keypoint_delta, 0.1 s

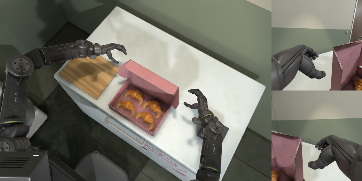R 255 948 339, -56 66 50, 39 -32 86, 49, tips 13 9 105, 18 70 105, 3 71 105, -10 71 102, -23 71 93. L -75 948 560, 67 67 -33, -66 32 -69, 49, tips 13 -8 105, 17 -70 105, 3 -70 105, -10 -71 102, -22 -70 93. Base. Camera 1183, 0 93 37, 100 0 0

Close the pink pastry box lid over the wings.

R500501501499501495503498503t500500500m500501500r500500500l499502498 L501501500496501498502499504t500500500i500501500m500500500r500500500l499497498
